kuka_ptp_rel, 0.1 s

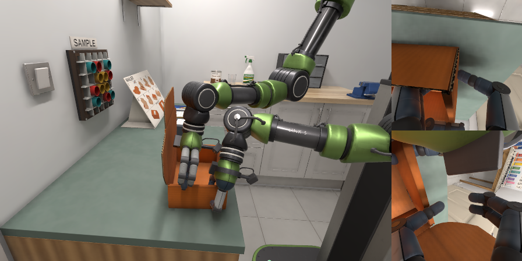R joints -30 23 71 3 -83 -61, 567 159 922, 10 75 -66, -11 67 74, 40, tips 0 -29 130, 12 28 131, -12 28 131. L joints -23 1 91 -38 -92 -66, 493 118 839, 25 -9 -96, 7 99 -8, 4, tips 0 8 129, 12 -14 128, -12 -13 130. Torso joints 721. Base. Camera 547 569 1240, -1 -93 -38, -100 -1 3

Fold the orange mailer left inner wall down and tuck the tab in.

R: PTP_REL {A1 0.02, A2 0.05, A3 -0.14, A4 0.01, A5 0.09, A6 -0.03}
R: GRIP(55.4)
L: GRIP(0.0)
L: SET_thumb({thumb_x 0.0, thumb_y 3.5, thumb_z 0.7})
L: SET_index({index_x 0.0, index_y -4.7, index_z 2.7})
L: SET_middle({middle_x 0.0, middle_y -3.6, middle_z 2.0})
